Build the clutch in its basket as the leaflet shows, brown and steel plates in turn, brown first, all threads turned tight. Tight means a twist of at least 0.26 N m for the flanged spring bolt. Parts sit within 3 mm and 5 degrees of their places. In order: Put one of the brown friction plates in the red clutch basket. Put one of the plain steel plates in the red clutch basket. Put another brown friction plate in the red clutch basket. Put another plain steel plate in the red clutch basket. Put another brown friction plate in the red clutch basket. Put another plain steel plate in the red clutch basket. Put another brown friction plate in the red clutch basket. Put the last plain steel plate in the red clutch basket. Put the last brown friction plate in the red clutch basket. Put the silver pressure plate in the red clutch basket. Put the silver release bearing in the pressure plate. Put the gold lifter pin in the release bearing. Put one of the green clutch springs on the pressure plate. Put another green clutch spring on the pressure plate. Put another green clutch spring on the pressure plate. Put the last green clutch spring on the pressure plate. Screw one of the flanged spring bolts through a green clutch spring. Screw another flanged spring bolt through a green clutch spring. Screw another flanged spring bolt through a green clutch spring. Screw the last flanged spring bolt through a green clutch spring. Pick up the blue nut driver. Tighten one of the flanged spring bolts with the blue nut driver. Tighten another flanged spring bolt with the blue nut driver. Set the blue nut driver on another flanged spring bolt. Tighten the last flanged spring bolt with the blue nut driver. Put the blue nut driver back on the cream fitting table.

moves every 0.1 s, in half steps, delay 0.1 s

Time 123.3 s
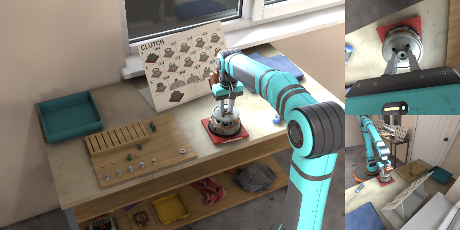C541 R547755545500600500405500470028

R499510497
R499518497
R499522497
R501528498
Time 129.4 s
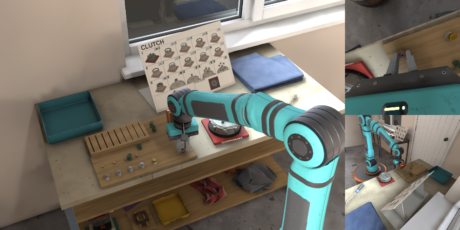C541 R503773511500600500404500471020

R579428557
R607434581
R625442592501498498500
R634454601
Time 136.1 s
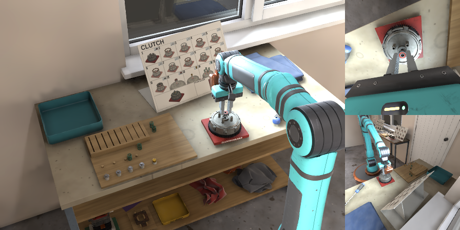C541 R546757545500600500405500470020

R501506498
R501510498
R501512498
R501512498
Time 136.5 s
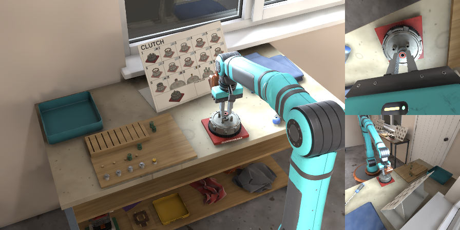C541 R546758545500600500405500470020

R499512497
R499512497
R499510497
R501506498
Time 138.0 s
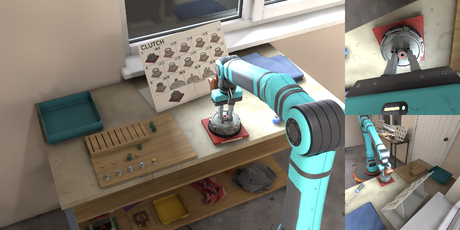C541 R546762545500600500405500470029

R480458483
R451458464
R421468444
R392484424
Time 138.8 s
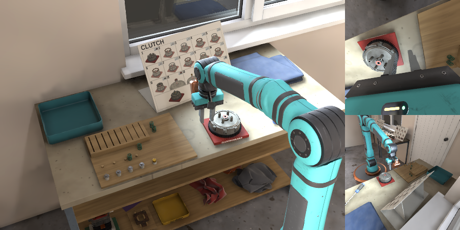C541 R524755529500600500405500470029

R359526403
R360528404
R360528404
R369530411
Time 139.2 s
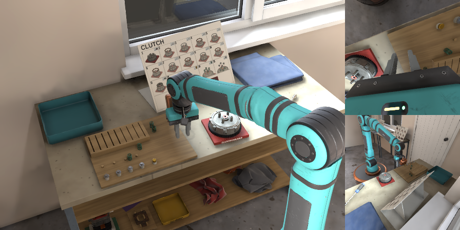C541 R497760511500600500405501470029

R383532419
R412530439
R442526459
R471516480
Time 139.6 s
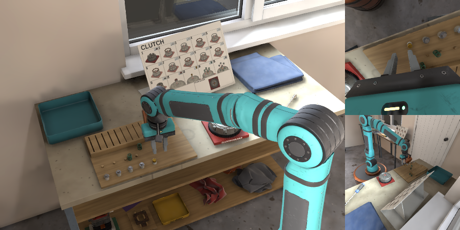C541 R480765500500600500405501470029

R488508492
hold
hold
hold
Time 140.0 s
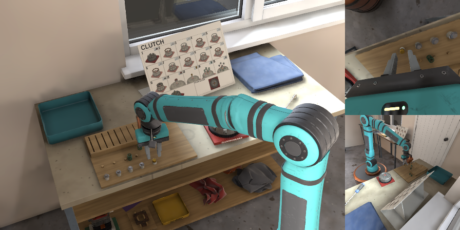C541 R476767497500600500405500470029

hold
hold
R502498501
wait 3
R502504501
R502512501
R502522501
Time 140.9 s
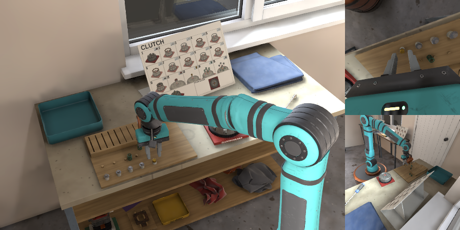C541 R476768497500600500405500470029

R503528499
R503528499
R503522499
hold
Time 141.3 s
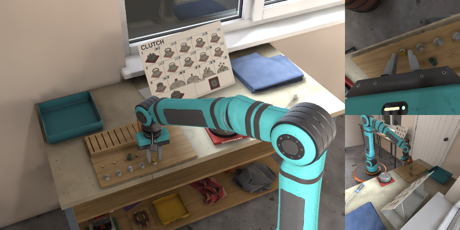C541 R476773498500600500405500470029

R501504498
hold
hold
hold
R502498501500500500471
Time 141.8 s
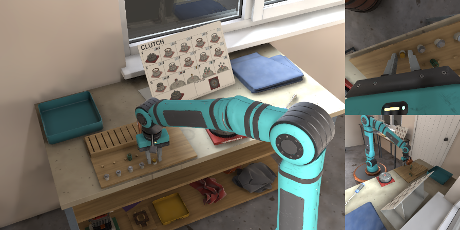C541 R476774497500600500405500470029

hold
hold
hold
R501496498
R501490498
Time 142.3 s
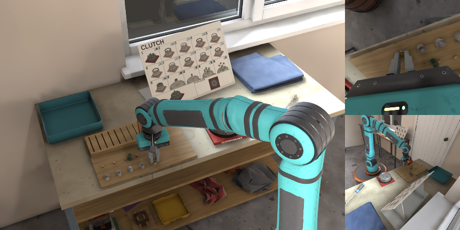C541 R476774498500600500405500470013

R501478498
R503456499
R504434501
R516418509
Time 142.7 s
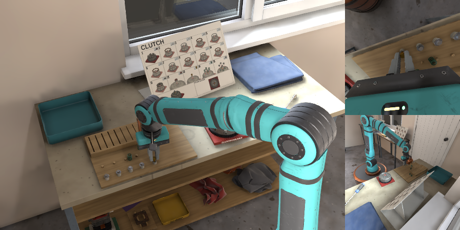C541 R476768498500600500405500470013

R535416522
R567432542
R596454562
R620472579
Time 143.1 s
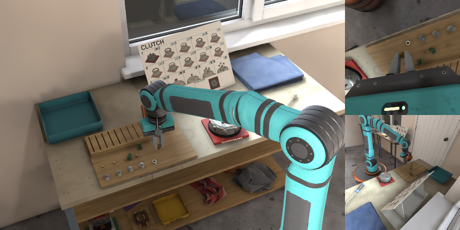C541 R483757502499600500405499470013

R632482586
R638486589
R641488592
R641488592
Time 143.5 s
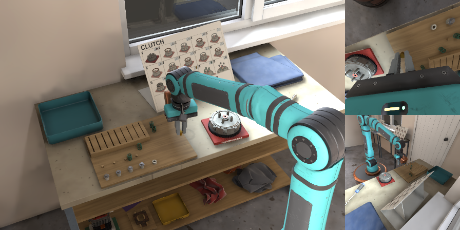C541 R504754516499600499405499470013

R641490592
R641492590
R640494590
R629500582
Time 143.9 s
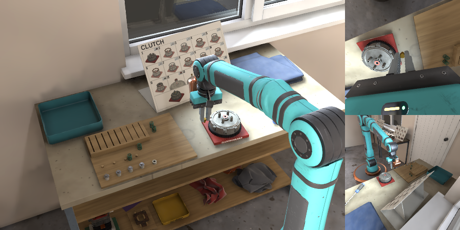C541 R528753532499600499405499470013

R609506572
R579510550
R549512530
R523508513
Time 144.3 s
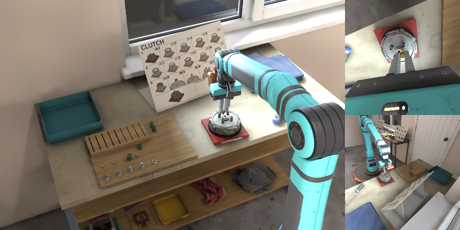C541 R546754544499600499405499470013

hold
hold
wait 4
R497496495
hold
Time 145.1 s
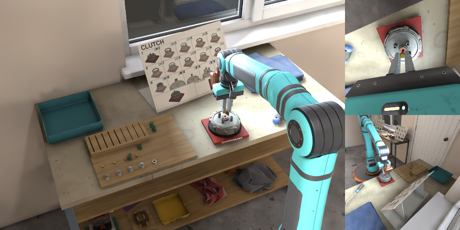C541 R547755545500600500405500470013

hold
hold
R501498498
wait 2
R499500497
R499504497
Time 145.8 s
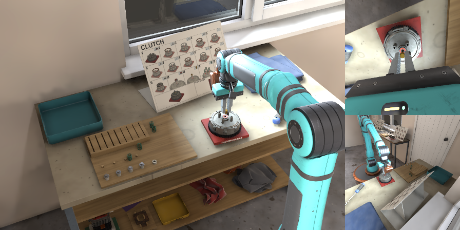C541 R547755545500600500405500470013

R499510497
R501514498
R501518498
R501518498
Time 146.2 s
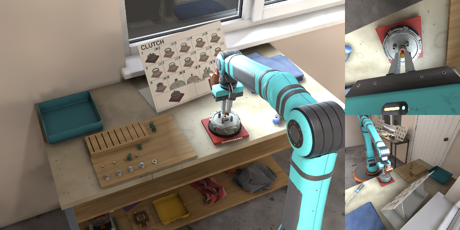C541 R546756545500600500405500470013

R499516497
R499512497
hold
R501502498
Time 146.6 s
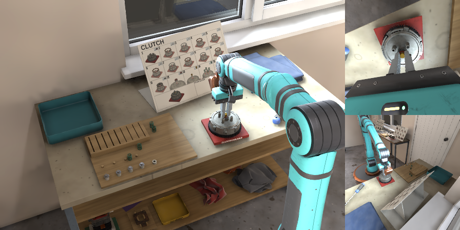C541 R546760545500600500405500470013

hold
hold
hold
R499496497500500500510
R499496497500500500509
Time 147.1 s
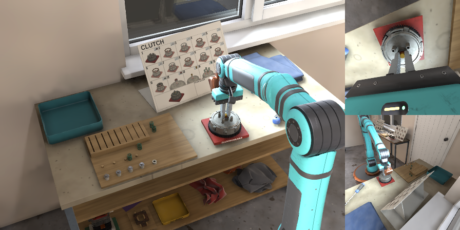C541 R547760545500600500405500470013

hold
R501498498
hold
R501490498
R497482497
R480472496
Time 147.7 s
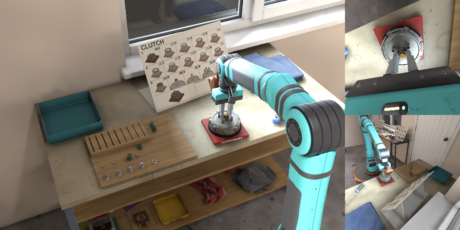C541 R546760545500600499405499470022

R458466495
R418470493
R383480493501500498509
R354494492
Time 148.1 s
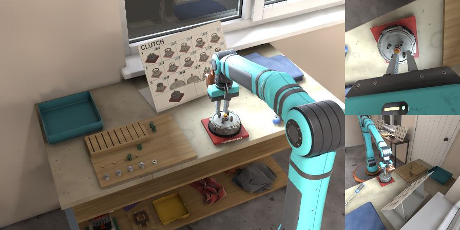C541 R541756544500600500405500470022

R340506490
R333518490
R332524489501500503500
R332530489
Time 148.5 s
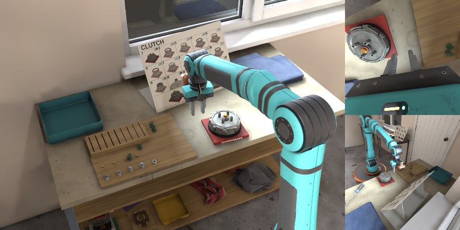C541 R512757543501600500405501470031

R335530490
R348532490
R366534492499500502500
R404532493
